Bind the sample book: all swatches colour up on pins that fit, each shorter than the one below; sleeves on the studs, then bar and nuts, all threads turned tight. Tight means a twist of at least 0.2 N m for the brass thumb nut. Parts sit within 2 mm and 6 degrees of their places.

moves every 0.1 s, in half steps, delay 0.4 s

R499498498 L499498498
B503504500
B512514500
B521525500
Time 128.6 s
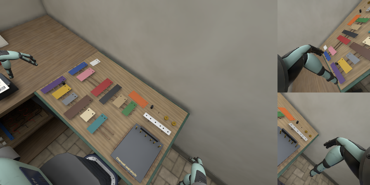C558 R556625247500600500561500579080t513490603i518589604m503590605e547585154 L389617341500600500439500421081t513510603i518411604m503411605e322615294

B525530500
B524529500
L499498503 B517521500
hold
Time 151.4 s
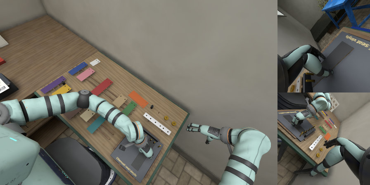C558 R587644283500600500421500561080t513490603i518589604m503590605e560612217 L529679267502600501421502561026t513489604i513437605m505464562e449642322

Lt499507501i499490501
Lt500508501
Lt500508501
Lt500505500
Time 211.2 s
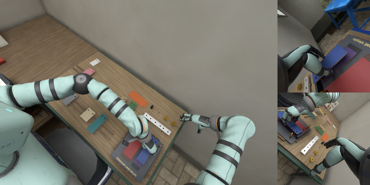C558 R580644295500600500421500561080t513490603i518589604m503590605e553612229 L532671270501600499421502561025t513487604i513436605m505462553e454614326

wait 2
L496500500
L494502500502500499500e503494497
L494502500e503488497
L496502500e502492495
L497502499e502500495
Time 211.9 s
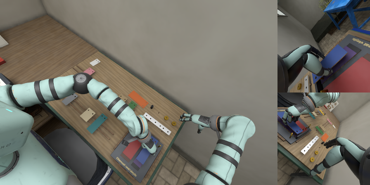C558 R580644295500600500421500561080t513490603i518589604m503590605e553612229 L532671270501600499421502561025t513487604i513436605m505462553e453614326

L497502499e502506495
L496504500
L496504500
hold
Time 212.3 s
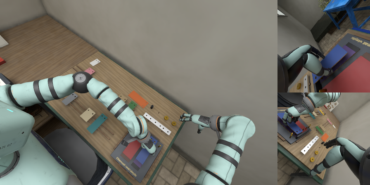C558 R580644295500600500421500561080t513490603i518589604m503590605e553612229 L531672270502600500421501561025t513487604i513436605m505462553e454612326

hold
hold
hold
hold
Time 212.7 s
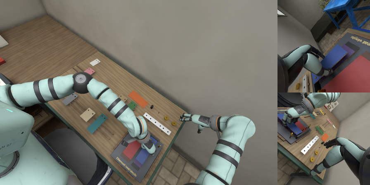C558 R580644295500600500421500561080t513490603i518589604m503590605e553612229 L531673270502600500421501561025t513487604i513436605m505462553e454612326

L498506501
L498514501498500501500
L497514499496500501500t500484497
L497512499t500488498i502513498
L496508500t500496500i500504500
L496500500t501501500i500499500
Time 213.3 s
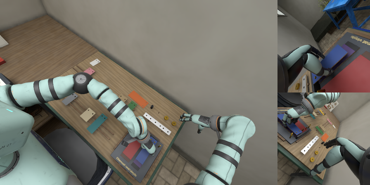C558 R580644295500600500421500561080t513490603i518589604m503590605e553612229 L531674270501600500421501561025t513487604i513436605m505462553e454613326

Lt500501500
Lt500502500i500498500
Lt500502500i500498500
Lt500504500i500496500
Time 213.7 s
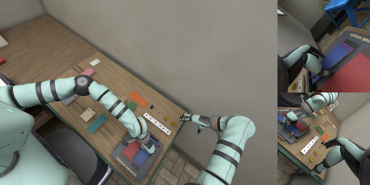C558 R580644295500600500421500561080t513490603i518589604m503590605e553612229 L531678270501600498421502561026t512487604i513435606m505462553e454616325

Lt500503500m500500501
Lt500501500i500498500m500501504
Lm500500505
Lm500500505
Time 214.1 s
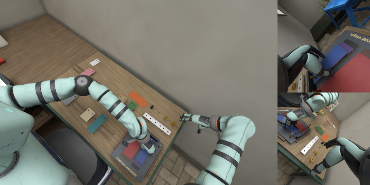C558 R580644295500600500421500561080t513490603i518589604m503590605e553612229 L531678270501600498421502561029t513490605i513433606m505462553e454616325

Lm500500505
Lm500500504
hold
Lm500500502
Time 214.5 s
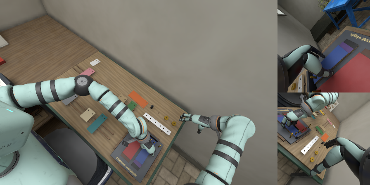C558 R580644295500600500421500561080t513490603i518589604m503590605e553612229 L531678270501600498421502561033t513492605i513430606m505463556e454616325

L497484499
L496468500
L497456508500494500500
L497450520500486500500
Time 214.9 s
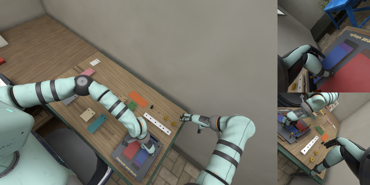C558 R580644295500600500421500561080t513490603i518589604m503590605e553612229 L531678270501600498421502561032t513491605i513430606m505463561e454616325

L500464548500468500500
L502484581500448500500t500498500i500502500e484446526
L505496597500438500500t500492500i500507500
L504500602500434500500t500488500i500511500
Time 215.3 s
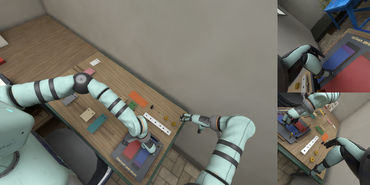C558 R580644295500600500421500561080t513490603i518589604m503590605e553612229 L531672271501600498420502560032t513491605i513430606m505463562e454612326

L504502600503432501500t500489500i500512500
L504504600503432501500t500489500i500512500
L504504602503432501500t500497500i500507500
L505502604503432501500t500496500i500505500
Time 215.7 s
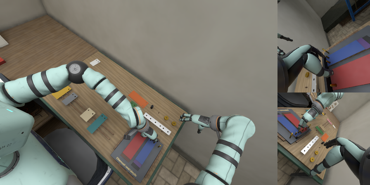C558 R580644295500600500421500561080t513490603i518589604m503590605e553612229 L533668286501600498404502529030t513490605i513432606m505463562e450601332

L504504602501432502500t500499499i500503499
L505504597501434502500t500494498i501507498m500500499e512512482
L503504583503444501500t500497500i500500499m499500500
L501506566503456501500t500496499i500504499m500500499
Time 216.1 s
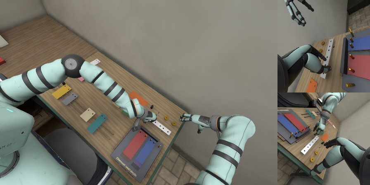C558 R580644295500600500421500561080t513490603i518589604m503590605e553612229 L534669309501600499402501478011t513477605i513446606m506463562e448596333

L499514541502472499500t501492498i501507498m500500497
L499520518502486499500t501488496i502512496
L496514506t499502501i499495501m500500501
Lt499506502m500500502
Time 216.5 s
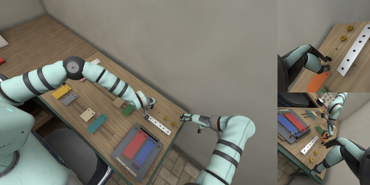C558 R580644295500600500421500561080t513490603i518589604m503590605e553612229 L536671330500600499424500435004t513474604i513451604m505463562e450597331

Lm500500503
hold
hold
L496512500
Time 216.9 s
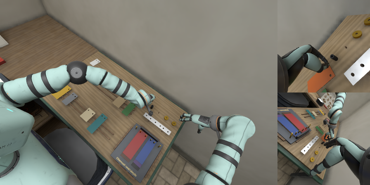C558 R580644295500600500421500561080t513490603i518589604m503590605e553612229 L536674336500600500433500425000t513467602i514456603m505463560e451601330

L496526500
L495526498
L494518500
L496514500500500500500
